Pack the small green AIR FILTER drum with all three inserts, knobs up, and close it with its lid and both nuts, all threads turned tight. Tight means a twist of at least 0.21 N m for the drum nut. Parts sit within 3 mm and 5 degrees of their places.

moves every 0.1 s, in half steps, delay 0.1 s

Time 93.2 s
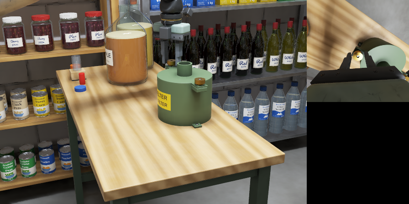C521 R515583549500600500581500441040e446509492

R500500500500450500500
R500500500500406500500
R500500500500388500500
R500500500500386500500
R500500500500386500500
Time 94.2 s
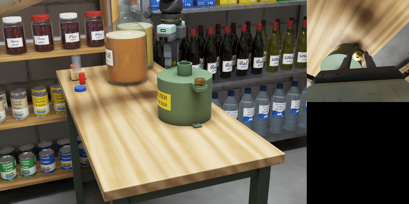C521 R515583549500600500528500596040e449509488

R500500500500386500500
R498500501500384500500e513506486
R500500500498386501500
R502500499498386501500
R500500500500384500500
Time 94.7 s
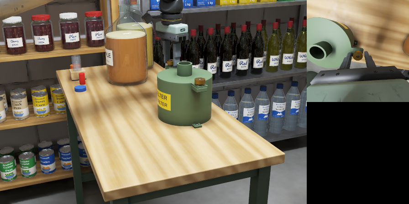C521 R515583549500600500435500576040e452510486

R500500500500386500500
R500500500500386500500
R498500501500384500500
R499500498500384500500
R500500500500386500500
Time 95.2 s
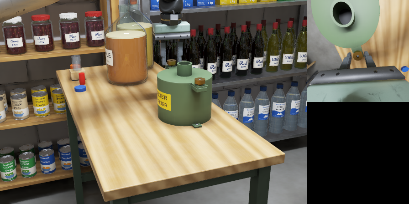C521 R515583549500600500403500475040e453511484

R501500502500386500500
R500500500500386500500
R500500500500386500500
R500500500500384500500
R500500500500384500500e509510491
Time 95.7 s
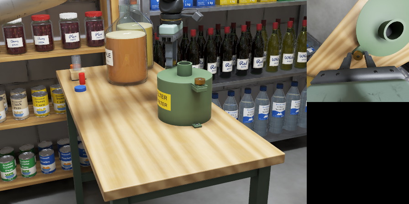C521 R515583549500600500490500401040e455513482

R500500500500394500500
R502500499500434500500
R500500500
hold
hold
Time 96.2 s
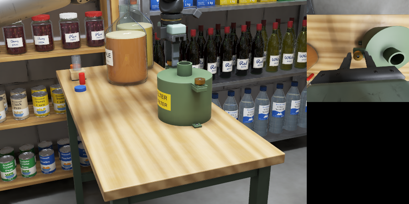C521 R515583549500600500540500408040e456514481

R500500500500500500485
hold
hold
hold
R500500500500508500500
R500500500500550500500
